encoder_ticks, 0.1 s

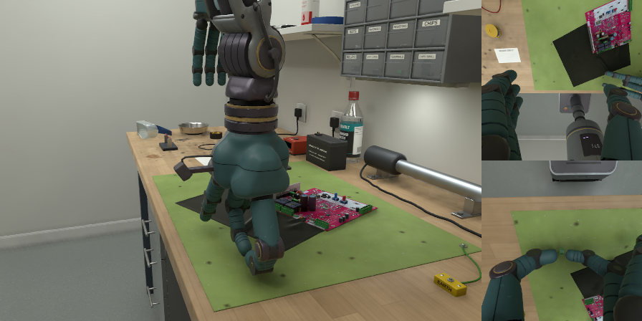R joints -4 51 -12 107 -23 22 -72, 637 -200 14, 0 4 -100, 2 100 4, 16, tips 0 -24 208, 37 164 207, 0 21 210, -37 164 207. L joints -8 34 -8 92 -19 56 102, 720 221 301, 0 0 -100, 0 -100 0, 202, tips 0 120 232, 37 -117 234, 0 -117 234, -37 -117 234. Torso joints 260. Camera 420 -761 353, 33 91 -26, 94 -34 0
2004,2633,1908,3268,1788,2298,1232,16,0,-24,208,37,164,207,0,21,210,-37,164,207,1956,2434,1959,3096,1832,2687,3213,202,0,120,232,37,-117,234,0,-117,234,-37,-117,234,260

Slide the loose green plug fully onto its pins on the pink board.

2005,2639,1907,3266,1787,2292,1233,17,0,-24,208,37,164,206,0,22,211,-37,164,206,1957,2434,1959,3095,1832,2687,3213,202,0,120,232,37,-117,234,0,-117,234,-37,-117,234,260
